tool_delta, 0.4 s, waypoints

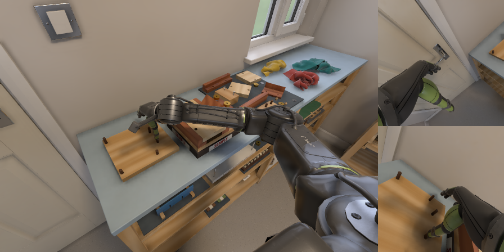R -153 450 482, -16 96 22, -59 -28 76, 96, tips 17 -12 123, 24 106 124, 7 106 125, -10 40 66, -21 39 59. L -499 195 180, 0 100 0, 45 0 -89, 96, tips 15 12 123, 21 -106 124, 4 -106 125, -13 -107 122, -28 -104 102. Base. Camera 513, 0 69 73, 100 0 0

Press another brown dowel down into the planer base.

R499494515498500501500t505501500m500500500r500500500l500500500 L500500500 B500500500
